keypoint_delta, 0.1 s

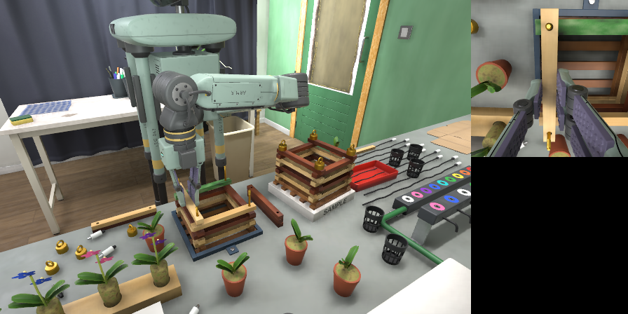R -116 360 498, 0 100 0, 89 0 47, 15. Base. Camera 471, -1 46 89, 100 1 0

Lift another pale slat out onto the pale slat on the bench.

R500473500505499503495499497 B500500500
